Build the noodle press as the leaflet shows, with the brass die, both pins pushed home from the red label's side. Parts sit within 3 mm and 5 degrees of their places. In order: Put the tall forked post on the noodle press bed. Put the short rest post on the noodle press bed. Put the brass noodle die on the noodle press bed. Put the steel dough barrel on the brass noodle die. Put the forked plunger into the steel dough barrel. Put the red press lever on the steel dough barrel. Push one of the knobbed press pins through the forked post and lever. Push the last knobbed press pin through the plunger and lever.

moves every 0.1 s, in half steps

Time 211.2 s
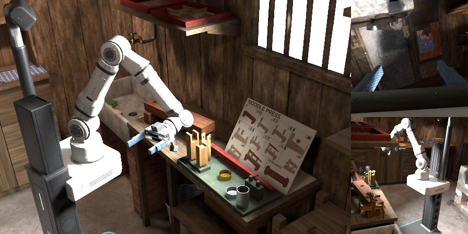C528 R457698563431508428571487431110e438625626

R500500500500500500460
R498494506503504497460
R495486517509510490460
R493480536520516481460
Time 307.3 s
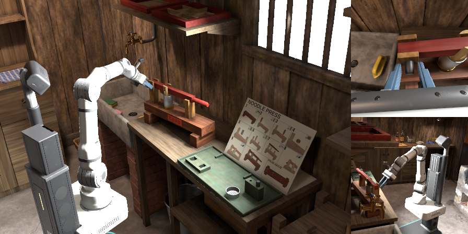C528 R455729776551572547567501426032e396679660

hold
R492488491
R484476483
R478466475
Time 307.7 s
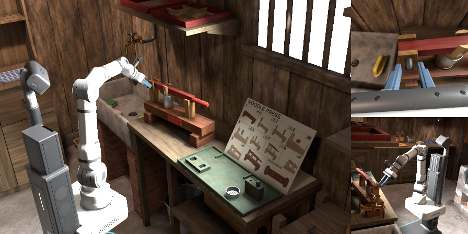C528 R453727774551572547567501426032e395679658

R482470469
R501478450502502501500
R523488425503506503504
R546500403508518509500
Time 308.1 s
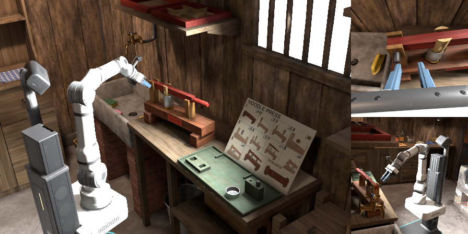C528 R455722761551572547565504424036e392678648

R558510392514530515500
R565516390521542519500
R563516396527550521500
R563516404529554521500
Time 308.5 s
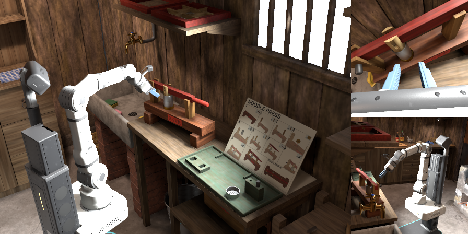C528 R468725739555572543537525411036e386678636

R562516408529554521500
R560518407532554520500
R560518407532554520500
R560516407532554520500
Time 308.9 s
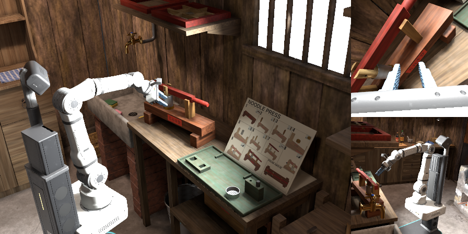C528 R481729720559571537497548413036e381679632

R561516410532554518500
R559518409533554516500
R559518409533554516500
R560518407533554516500
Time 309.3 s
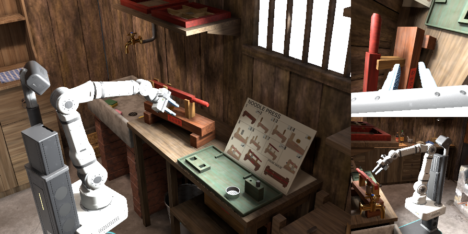C528 R493733701563571531459565435036e377679634

R560518407533554514500
R559518409533554514500
R561516410536554513500
R562516408536554511500
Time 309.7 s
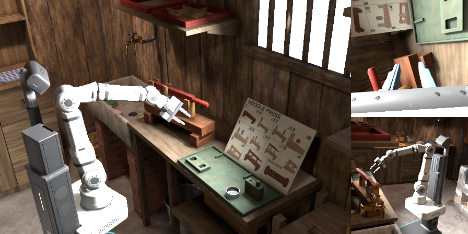C528 R505736682567571524434571475036e379678638

R560518407534554511500
R559518409534554511500
R561518410537554509500
R562516408538554507500
